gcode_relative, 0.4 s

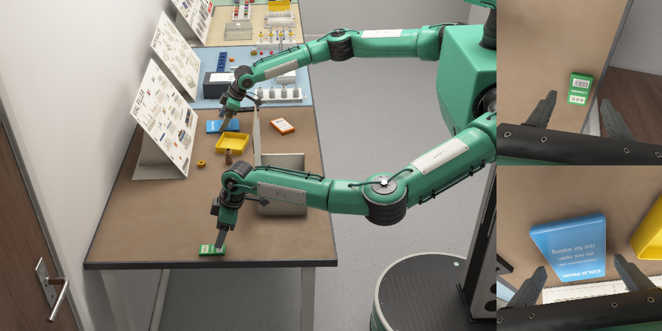R 879 -360 30, 47 3 -88, -8 100 -1, 100. L 829 321 65, 31 0 -95, -1 100 0, 66. Base. Camera 657 1409 1075, 6 -81 -58, -100 -4 -5

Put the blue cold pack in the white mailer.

T1 G91 G1 X0.1 Y0.7 Z-11.4
T2 G91 G1 X0.3 Y0.3 Z-0.2
